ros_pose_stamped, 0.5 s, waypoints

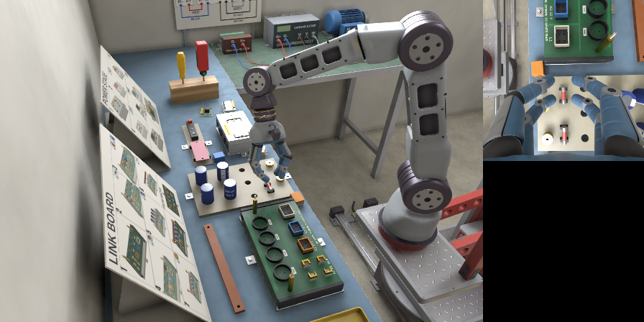R 737 -114 70, -1 42 -91, 100 0 -1, 25, tips 18 -21 147, 18 21 147, -18 21 147, -18 -21 147. Base. Camera 1037 591 715, -23 -75 -62, -96 29 0
pose: {position: {x: 0.7373, y: -0.1144, z: 0.0697}, orientation: {x: -0.689, y: -0.691, z: -0.151, w: 0.156}}
gripper: {position: 0.0253}
thumb: {thumb_x: 0.0184, thumb_y: -0.0206, thumb_z: 0.1468}
index: {index_x: 0.0184, index_y: 0.0207, index_z: 0.1466}
middle: {middle_x: -0.0184, middle_y: 0.0207, middle_z: 0.1466}
ring: {ring_x: -0.0184, ring_y: -0.0209, ring_z: 0.1466}
base: {forward: 0.0000, left: 0.0000, turn_left: 0.000}

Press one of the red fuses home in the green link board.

pose: {position: {x: 0.7364, y: -0.1153, z: 0.0248}, orientation: {x: -0.690, y: -0.692, z: -0.149, w: 0.155}}
gripper: {position: 0.0258}
thumb: {thumb_x: 0.0184, thumb_y: -0.0209, thumb_z: 0.1469}
index: {index_x: 0.0184, index_y: 0.0210, index_z: 0.1467}
middle: {middle_x: -0.0184, middle_y: 0.0210, middle_z: 0.1467}
ring: {ring_x: -0.0184, ring_y: -0.0212, ring_z: 0.1467}
